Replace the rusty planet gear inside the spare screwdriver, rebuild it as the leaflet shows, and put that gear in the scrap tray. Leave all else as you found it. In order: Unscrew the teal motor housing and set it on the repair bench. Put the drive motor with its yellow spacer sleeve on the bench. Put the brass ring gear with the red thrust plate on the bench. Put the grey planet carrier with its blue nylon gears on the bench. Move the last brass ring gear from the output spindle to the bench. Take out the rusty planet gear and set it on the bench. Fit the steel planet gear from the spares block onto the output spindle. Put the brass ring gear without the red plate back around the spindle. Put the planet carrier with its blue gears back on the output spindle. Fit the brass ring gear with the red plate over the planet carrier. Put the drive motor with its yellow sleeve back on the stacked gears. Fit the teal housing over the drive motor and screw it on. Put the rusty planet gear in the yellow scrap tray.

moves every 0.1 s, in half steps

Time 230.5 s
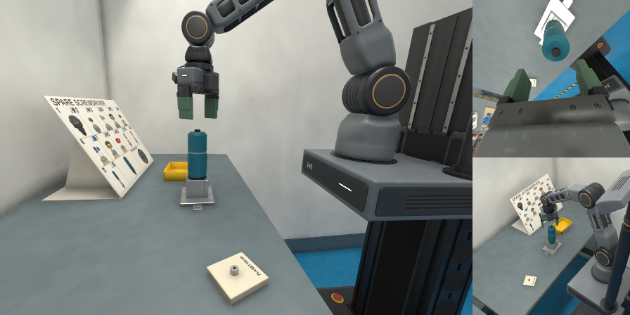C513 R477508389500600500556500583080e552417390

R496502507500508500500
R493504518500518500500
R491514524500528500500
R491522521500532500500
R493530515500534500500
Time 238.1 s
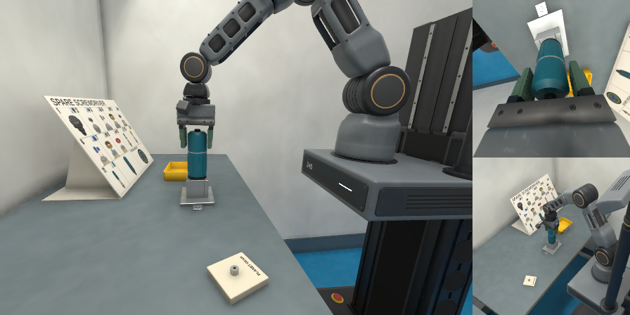C513 R475527394499600500400499504058e541424392

R500500500501616498500
R500500500500616500500
R500500500502614501500
R500500500503614500500
R500500500501616498500
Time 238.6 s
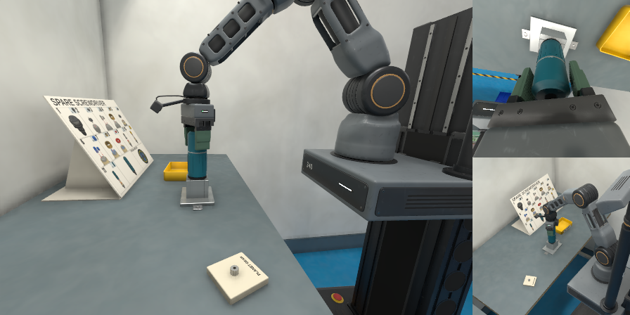C513 R475527394500600501454499589058e541424392

R500500500500616500500
R500500500502616501500
R500500500502614501500
R500500500500614500500
R500498500500614500500
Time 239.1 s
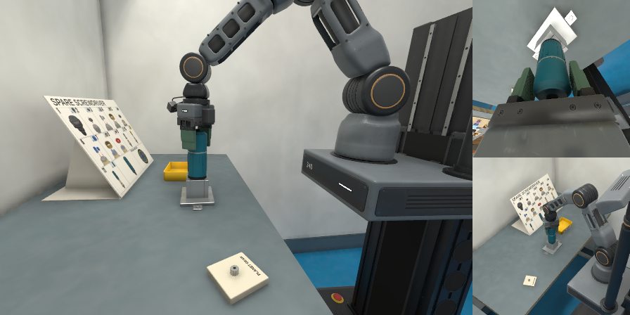C513 R475527394500600500553500585058e541424392

R500500500500616500500
R500500500502614501500
R500500500501614498500
R500498500501614498500
R500500500502616501500
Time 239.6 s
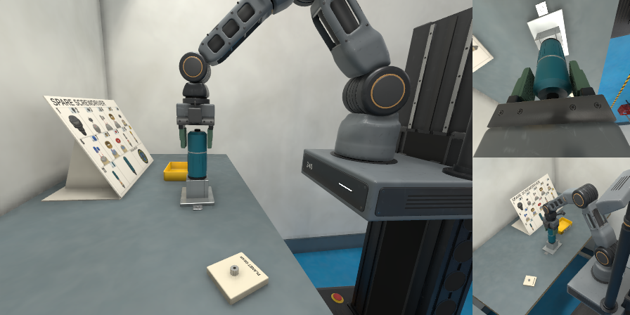C513 R475527394501600500600499497058e541424392

R500500500502616501500
R500500500500614500500
R500500500500616500460
R500500500503616500460
R500500500503608500460
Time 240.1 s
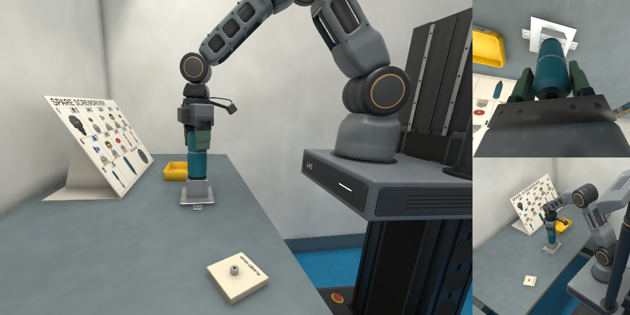C513 R475527394500600499556500417058e541424392

R500500500500570500500
R500500500500528500460
R500500500500504500490
R500500500500492500490
R500500500500452500490
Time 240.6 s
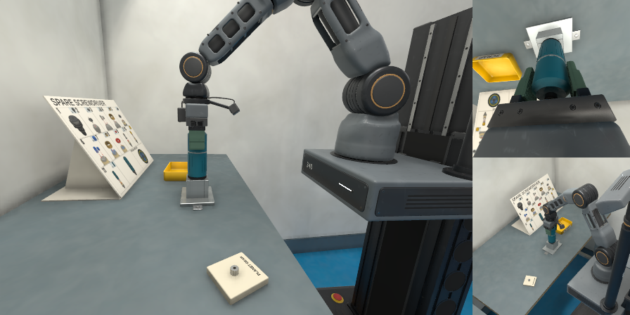C513 R475527394500600500520500402051e541424392

R500500500497410500500
R500500500497388500500
R500500500498386499500
R500500500500386500500
R500500500497386500500
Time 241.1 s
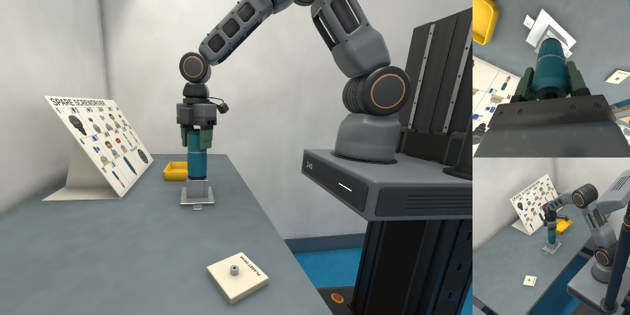C513 R475527394500600500590500457051e541424392

R499500502497384500500
R499500502498384499500
R500500500500386500500
R500500500500386500500
R499500502500386500500
